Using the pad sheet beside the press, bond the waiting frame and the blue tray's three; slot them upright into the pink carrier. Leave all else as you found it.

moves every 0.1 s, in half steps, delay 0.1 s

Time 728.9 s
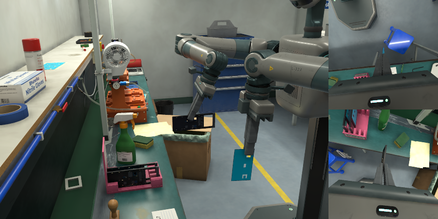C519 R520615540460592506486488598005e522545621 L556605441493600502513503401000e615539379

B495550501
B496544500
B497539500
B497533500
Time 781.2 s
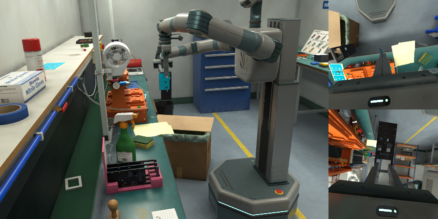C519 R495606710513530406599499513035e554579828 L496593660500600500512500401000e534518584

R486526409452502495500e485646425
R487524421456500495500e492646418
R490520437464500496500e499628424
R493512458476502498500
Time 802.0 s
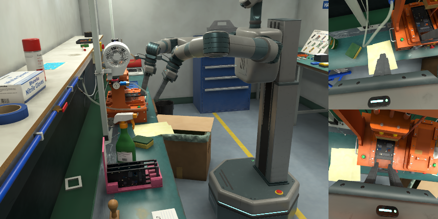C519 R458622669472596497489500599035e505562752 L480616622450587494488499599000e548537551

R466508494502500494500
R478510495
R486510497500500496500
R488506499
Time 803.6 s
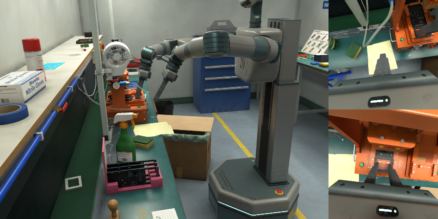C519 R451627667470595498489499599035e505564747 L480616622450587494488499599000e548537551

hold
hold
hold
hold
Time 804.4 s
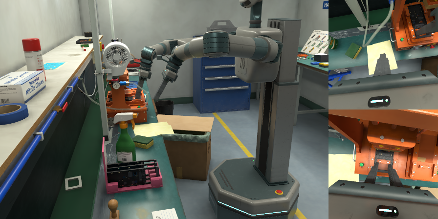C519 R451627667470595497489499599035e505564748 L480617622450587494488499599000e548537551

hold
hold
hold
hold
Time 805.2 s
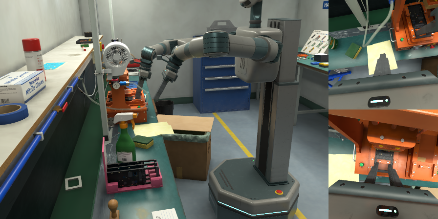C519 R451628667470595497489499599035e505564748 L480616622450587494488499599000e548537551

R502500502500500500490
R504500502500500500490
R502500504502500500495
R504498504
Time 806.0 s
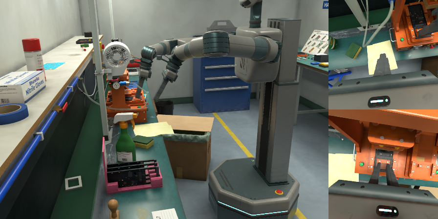C519 R451626668470595498489499599020e505564747 L480617622450587494488499599000e548537551

R506452502
R506460502
R504472502
hold
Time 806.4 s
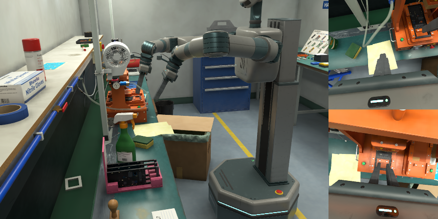C519 R452619668470595498489498599020e505560748 L480616622450587494488499599000e548537551

hold
hold
hold
R499498522498500502497
R497496548498500504500
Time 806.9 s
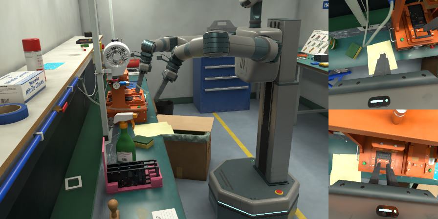C519 R452618668470595498489498599020e505559748 L480616622450587494488499599000e548537551

R492496585497500508497
R490496613497498510493e518504611 L500498506
R487496635497498514500e527502632 L491500515
R486496645497498514500 L476502526498498500500
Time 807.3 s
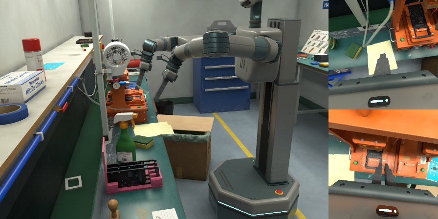C519 R450618681466594497489499599010e506560759 L480617622450587495488499599000e548537551

R486496649497498514500 L455508543
R486496651499498514496 L434510561
R486496651499498514500 L421514574e436510587
R486496649499500514495 L413516582
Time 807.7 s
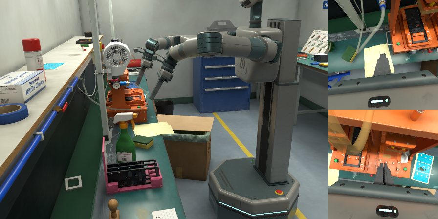C519 R448617704458591495488500599003e513561781 L472618629451587493487500599000e542538558

R485504639497500514500e564506612 L413518582
R484516623499500512500 L417520578
R486536587499500510500 L438530558500500502500
R485554551 L460540537
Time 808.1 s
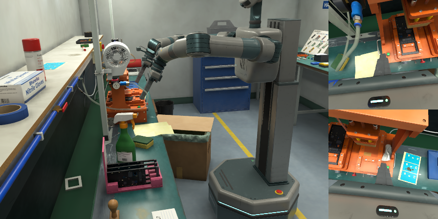C519 R445619726451587494487500599000e523562800 L458621642451587493487500599000e533540573

R487562521 L481546515
R490558507 L492544505e489530515
R494546500 L500538500e493526509
R498536498 L502532500e494522506
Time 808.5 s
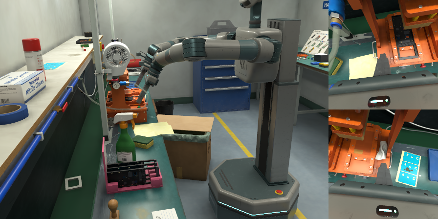C519 R443628731450586494487500599000e527567804 L454629645451587493487500599000e529546579

R502528498 L504528500e496520504
R502524498 L502524500
R502516498 L502516498
hold
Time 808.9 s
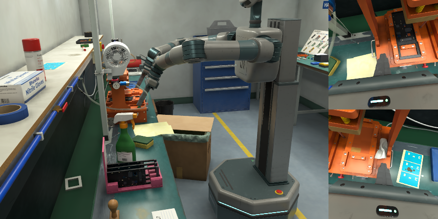C519 R443632731450586494488500599000e527569804 L455632646450586493487500599000e528548580

hold
hold
hold
hold
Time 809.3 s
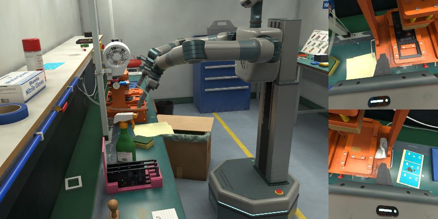C519 R443633731449586494488500599000e527570804 L455633646450586493487500599000e528548580

hold
hold
hold
hold
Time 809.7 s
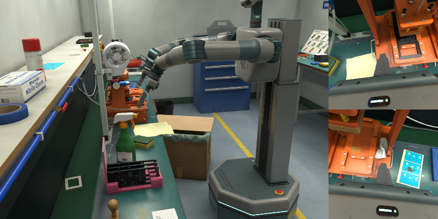C519 R443633731450586494488500599000e527570804 L455633646450586493487500599000e528548580

hold
hold
hold
hold
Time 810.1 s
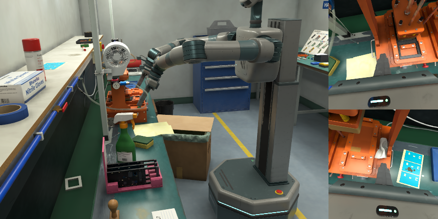C519 R443633731450586494488500599000e527570804 L455633646450586493487500599000e528548580

hold
hold
hold
hold
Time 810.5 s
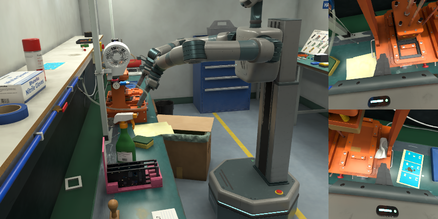C519 R443633731450586494488500599000e527570804 L455633646450586493487500599000e528548580

R502504498 L502506498
R502488498 L504492498
R502470498 L508476499
R502450498 L512458499
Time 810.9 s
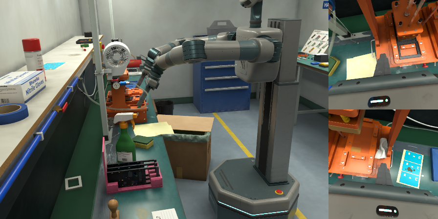C519 R443632731450586494488500599000e526570804 L455632646450586493487500599000e528548580

R504432498 L514440501
R515418491496500500500 L518428505e506454500
R533414482490498499510 L515430511500500498510
R560420464480500497508 L502440536501500490509
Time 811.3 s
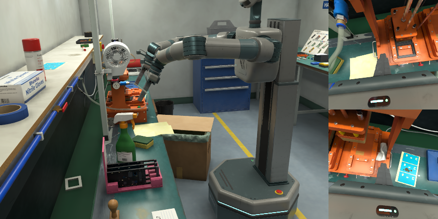C519 R443622730450586493487501599000e526566804 L457624646450587493487500599000e529544578

R589428446468500496500e526484534 L488452565503500482506
R608434435462500495506e533486542 L476466592504500474500
R618436430457498493512 L471478602504500472504
R621436428455498493500 L474490590502500476500
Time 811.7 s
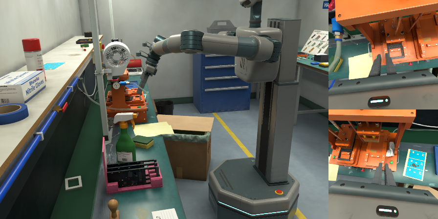C519 R457611722451585479488518598018e530562809 L454616656459591494487500599020e527538587

R623436424455498493505 L481494569503500482500
R625436423455500493500 L489496541
R625436423455500493505
R623436426455498493500
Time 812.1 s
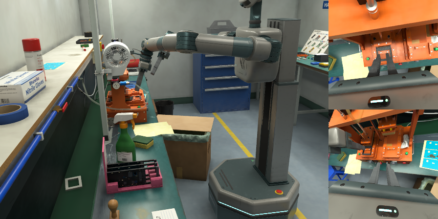C519 R475601710454579459488541591028e536562816 L451615667469595495487501599020e523540602

R618440430457498493500
R598450441464498494500
R575460455472498496500
R546476471
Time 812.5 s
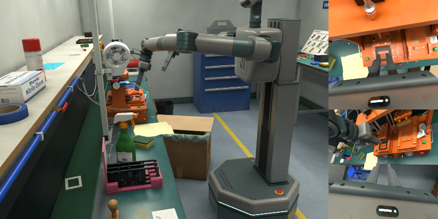C519 R493592700456569442489560580028e540563819 L451615668469595495487501599020e523540603

R525486482492498497503
R511494491
hold
hold
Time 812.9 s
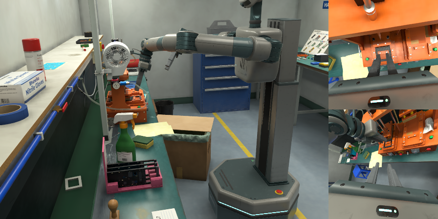C519 R497590698458566438490564576031e541564820 L451616668469595495487501599020e523541603

hold
hold
hold
hold
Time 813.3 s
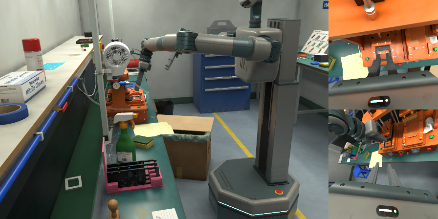C519 R497590698458566438490564576031e541564820 L451616668469595495487501599020e523541603

hold
R502498496 L502498496
R502498494 L502498494
Re496496496
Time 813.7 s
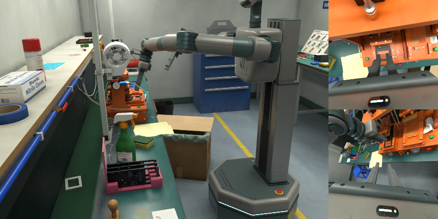C519 R497590697458566438490564576031e541564820 L451616668469595495487501599020e523541603

hold
hold
hold
hold
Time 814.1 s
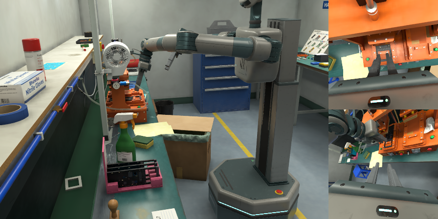C519 R497590697458566438490564576031e540563820 L451616667469595495487501599020e523541602

hold
hold
hold
hold
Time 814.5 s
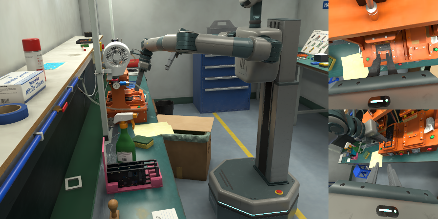C519 R497590697458566438490564576031e540563820 L451616667469595495487501599020e523541602

L502510500
L504526502
L504542502502502498500
L504550502e494530506
L502544500
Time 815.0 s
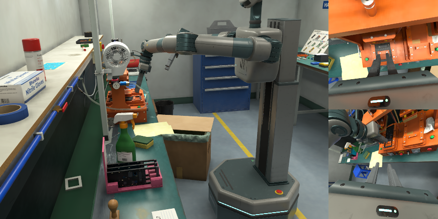C519 R497590697458566438490564576031e540563820 L451619668469595496487500599020e522543603

L502534500
L504528500
L504522500
L502514498
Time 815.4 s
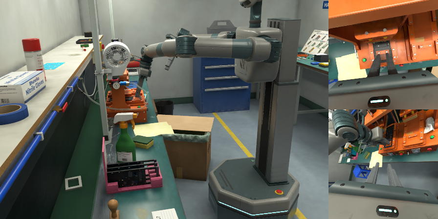C519 R497590697458566438490564576031e540563820 L451626668470595496488500599020e522546603

L502506498
hold
L502498498500500502522
hold
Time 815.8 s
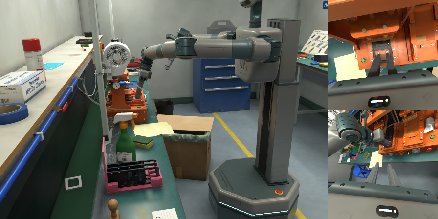C519 R497590697458566438490564576031e540563820 L451628668470595496488500599020e522547603

hold
L502498498500500500500
hold
hold
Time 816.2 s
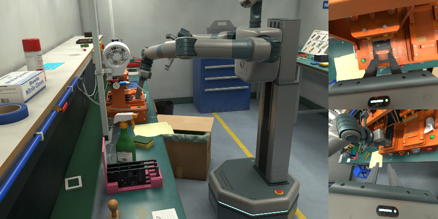C519 R497590697458566438490564576031e540563820 L451628668469595496488500599035e522547603

hold
hold
hold
hold
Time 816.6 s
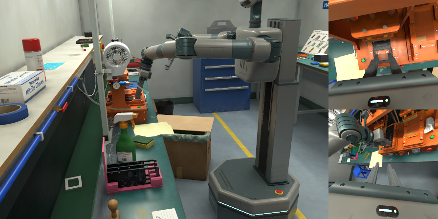C519 R497590697458566438490564576031e540563820 L451628668470595496488500599035e522547603

hold
hold
hold
hold
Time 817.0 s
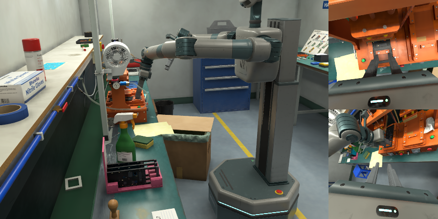C519 R497590697458566438490564576031e540563820 L451628668470595496488500599035e522547603

hold
hold
hold
hold
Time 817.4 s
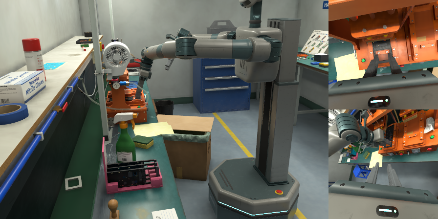C519 R497590697458566438490564576031e540563820 L451628668470595496488500599035e522547603

hold
hold
hold
hold
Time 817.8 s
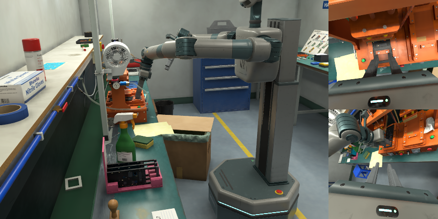C519 R497590697458566438490564576031e540563820 L451628668470595496488500599035e522547603

hold
hold
hold
hold
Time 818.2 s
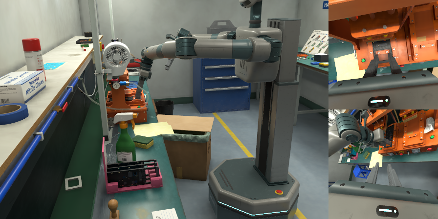C519 R497590697458566438490564576031e540563820 L451628668470595496488500599035e522547603

hold
hold
hold
hold
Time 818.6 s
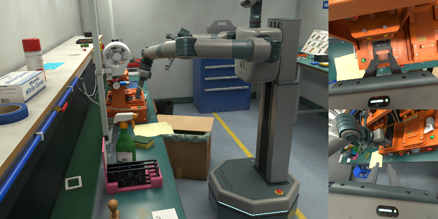C519 R497590697458566438490564576031e540563820 L451628668470595496488500599035e522547603

hold
hold
hold
hold
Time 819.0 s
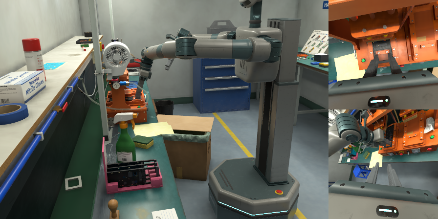C519 R497590697458566438490564576031e540563820 L451628668470595496488500599035e522547603

hold
hold
hold
hold
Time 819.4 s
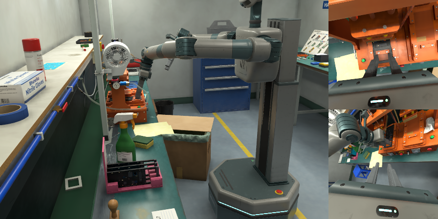C519 R497590697458566438490564576031e540563820 L451628668470595496488500599035e522547603

hold
hold
hold
hold
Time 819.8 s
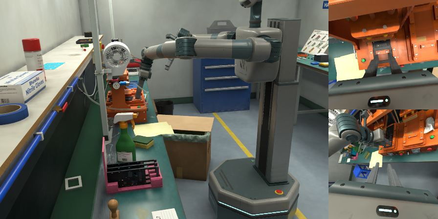C519 R497590697458566438490564576031e540563820 L451628668470595496488500599035e522547603

hold
hold
hold
hold
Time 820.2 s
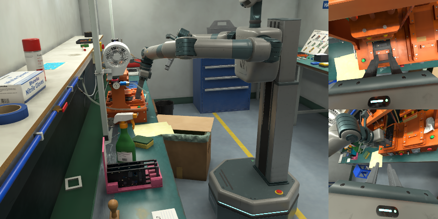C519 R497590697458566438490564576031e540563820 L451628668470595496488500599035e522547603

hold
hold
hold
hold
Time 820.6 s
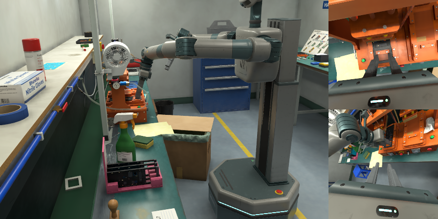C519 R497590697458566438490564576031e540563820 L451628668470595496488500599035e522547603

hold
hold
L502496500
L504486500
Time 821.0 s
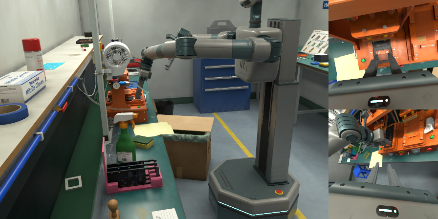C519 R497590697458566438490564576031e540563820 L451628668470595496488500599035e522547603

L506474500
L524464500
L546460503
L573464507e510466473
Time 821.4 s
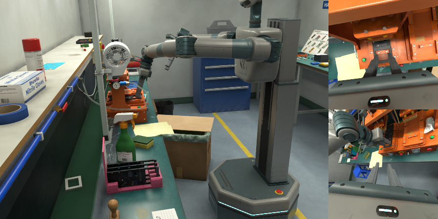C519 R496590697458566438490564576031e540563820 L452625668470595496488500599035e522546602

L589472510502500500500e510464473
L599478513506500500500e513472461
L605480515514500501500e516484447
L603480517526500502500e521502426
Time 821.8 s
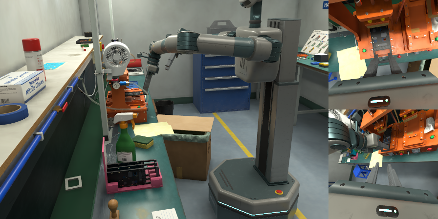C519 R497590697458566438490564576031e540563820 L464620670469595497488499599035e524540597

L602480519538500503500e528514408
L592482520546500505500e533528398
R502500496 L586484520550500505500
R497506492 L578484521550500505500
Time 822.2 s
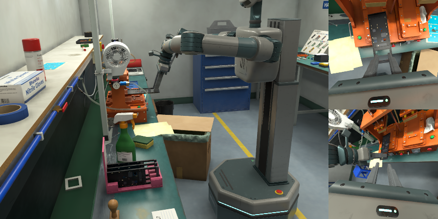C519 R497590697458566438490564576031e540563820 L480617673467593513488482598035e528540584

R493514484 L576484521552500504500
R489520479 L574482521553500506500
R486524475 L573482519553500506500
R486524473 L573480517553500506500
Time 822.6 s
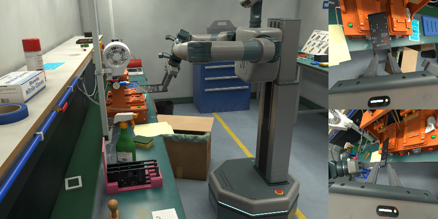C519 R495592695458566438490564576031e539564818 L491615676464585538489455589035e534549568

R486526473 L571480517551500507500e557580420
R486524475 L567480516548500505500
R486522477 L559482514542500505500
R491514483 L541486509
